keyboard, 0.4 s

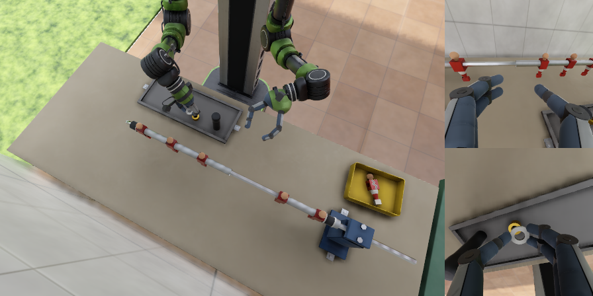R -132 821 463, 10 100 2, -76 6 65, 23, tips 0 -20 145, 12 20 146, -12 19 146. L 110 710 325, -58 34 -74, -79 0 62, 51, tips 0 35 145, 12 -34 147, -12 -34 147. Base. Camera 889, -1 94 35, 100 1 0

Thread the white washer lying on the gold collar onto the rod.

R> a86 r31 w9 i6 e16 l24 x14 L> a1
